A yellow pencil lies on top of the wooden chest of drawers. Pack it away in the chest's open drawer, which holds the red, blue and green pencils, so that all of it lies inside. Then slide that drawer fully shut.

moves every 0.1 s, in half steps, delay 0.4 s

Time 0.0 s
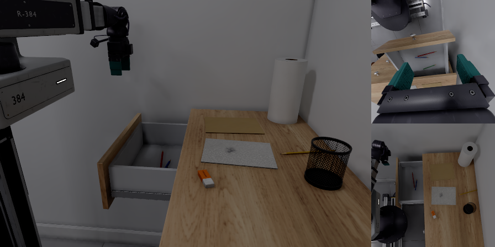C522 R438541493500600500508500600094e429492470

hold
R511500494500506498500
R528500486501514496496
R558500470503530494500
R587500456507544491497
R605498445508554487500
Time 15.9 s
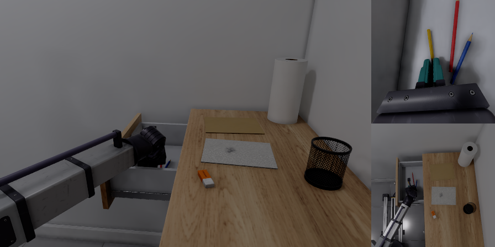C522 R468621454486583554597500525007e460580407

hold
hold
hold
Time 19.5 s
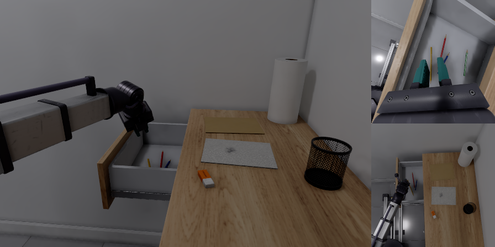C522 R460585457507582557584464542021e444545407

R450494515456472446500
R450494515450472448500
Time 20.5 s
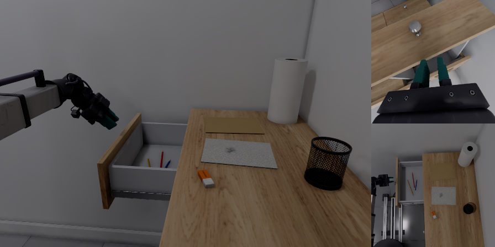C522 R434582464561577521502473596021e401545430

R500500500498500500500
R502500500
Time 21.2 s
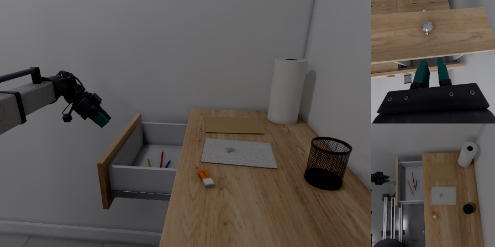C522 R428582466566575505492500600021e394545438

R500560500e504548501
R500562500e506550501
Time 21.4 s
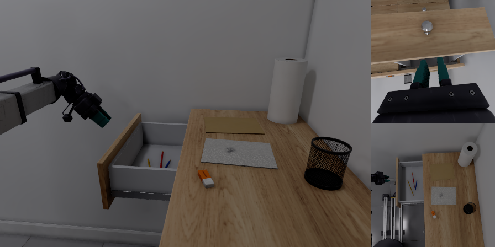C522 R428582466565575505492500600021e395545438

R500558500e504548501
R500554500e500548500
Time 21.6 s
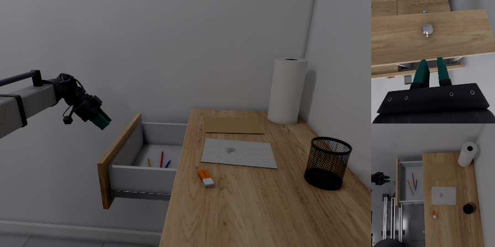C522 R428585466565575505492500600021e395548438

R500544500e496548501
R500526500
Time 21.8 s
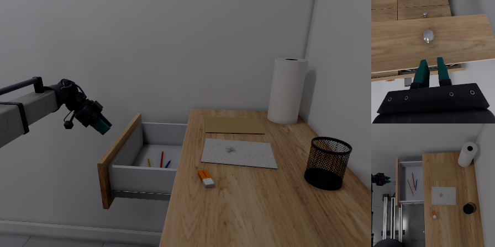C522 R428590466565576505492500600021e395553438

hold
hold
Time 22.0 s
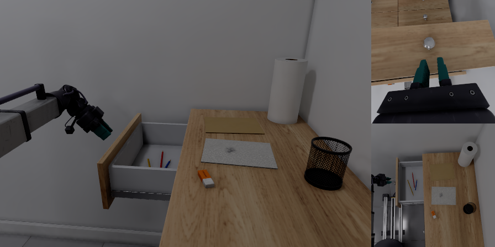C522 R428595466564577505492500600021e395558438

hold
hold
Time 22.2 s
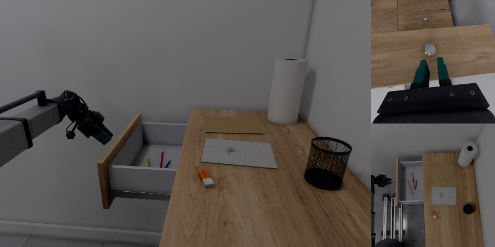C522 R429600466565576505492500600021e395563438

R510502501
R522502499
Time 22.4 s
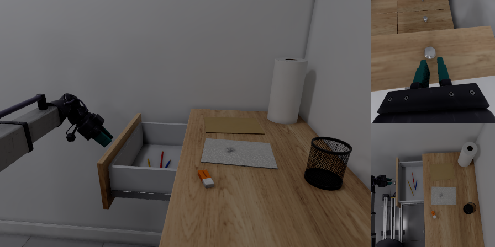C522 R428601466565575505492500600021e395564438

R536502497
R542500496
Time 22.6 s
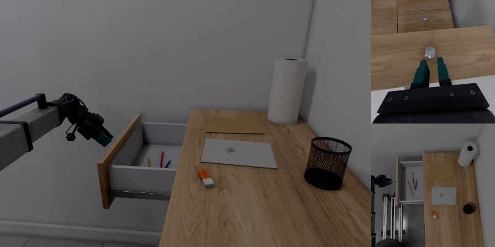C522 R428601466565575505492500600021e395564438

R546500496
R550500495
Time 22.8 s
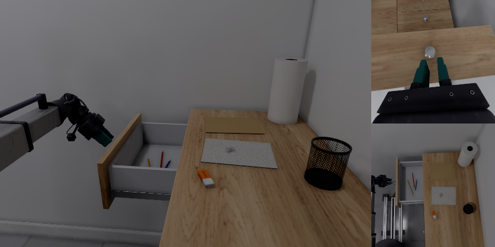C522 R430601466565575505492500600021e395564438

R558500494
R574500494
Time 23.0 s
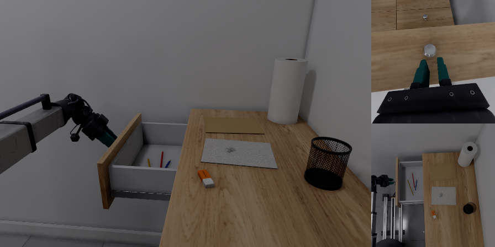C522 R433601465565576505492500600021e398564438

R588500492
R598500490
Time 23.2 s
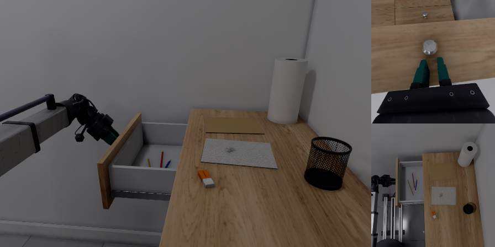C522 R438601465565576505492500600021e402564438

R604500491
R604500490
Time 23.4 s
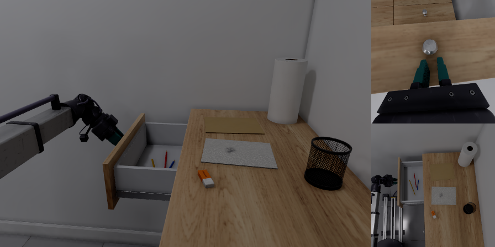C522 R443601464565576505492500600021e406564437

R604500490
R604500490
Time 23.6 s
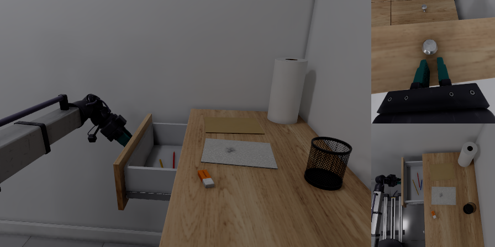C522 R451601464565576505492500600021e412564437

R600500490
R594500491
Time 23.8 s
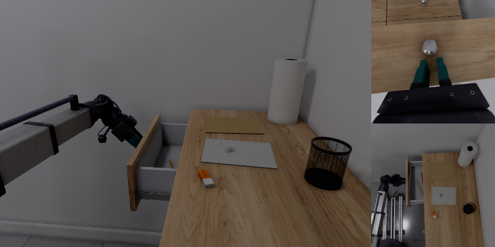C522 R461601463565576505492500600021e421564436

R581500491
R572500492
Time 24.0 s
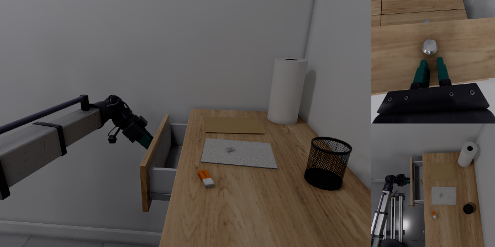C522 R471601462565576505492500600020e429564436

R562500493
R556500494
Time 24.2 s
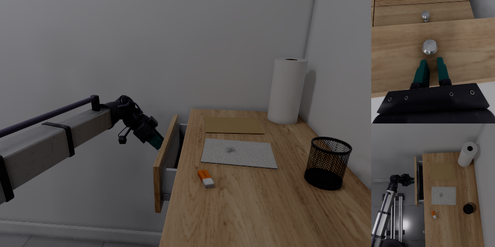C522 R480601461565576505492500600020e437564435

R548500495
R542500494
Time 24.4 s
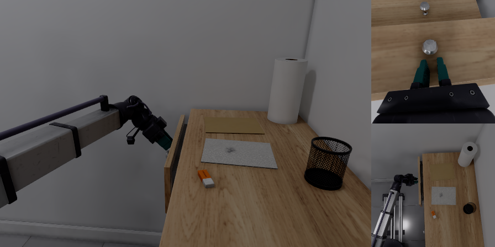C522 R487601460565576505492500600020e444564435

R532500496
R522500497
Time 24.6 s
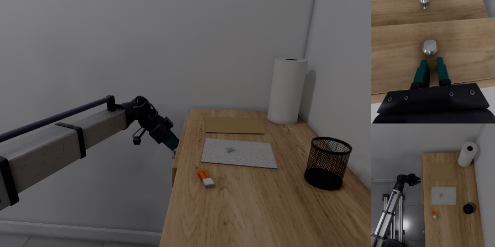C522 R493601460565576505492500600020e449564435

R512500498
hold
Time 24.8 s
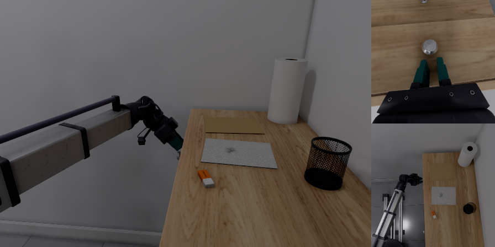C522 R497601459565576505492500600020e453564435

hold
R492500499
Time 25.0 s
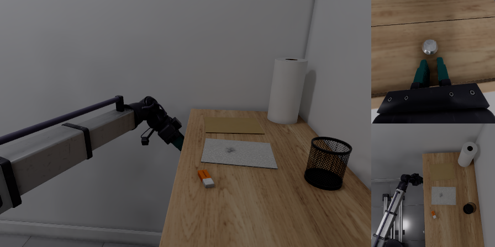C522 R499601459565576505492500600020e456564434

R474500502500500500540
R446498504500500500540
R426498508500500500540
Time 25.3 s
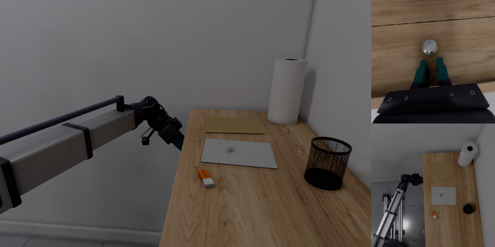C522 R499601459565576505492500600020e456564434

R416500508500500500540
R418500507500500500540
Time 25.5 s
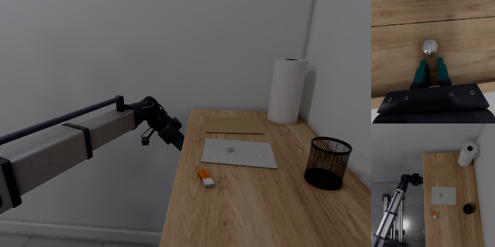C522 R499601459565576505492500600021e456564434

R432500505500500500540
R450500505500500500540
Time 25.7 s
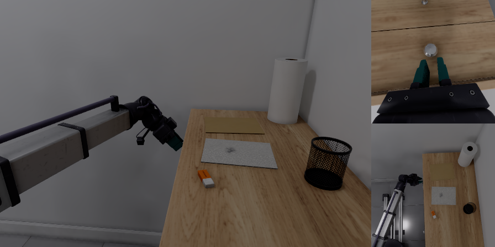C522 R493601459565575505492500600021e452564434

R472500504500500502540
R490500501500500502536
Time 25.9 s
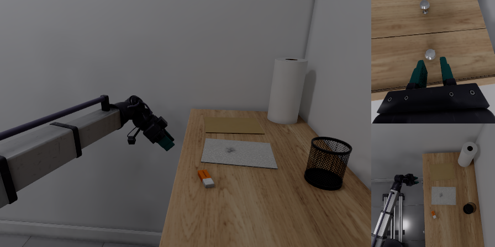C522 R486601460565575505492500600031e444564435

hold
hold
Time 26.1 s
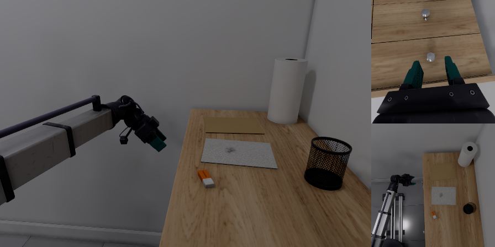C522 R478601461566575505492500600054e438564435

hold
hold
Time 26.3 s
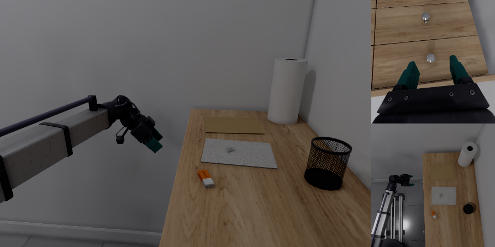C522 R476601461565575505492500600072e435564435

hold
hold
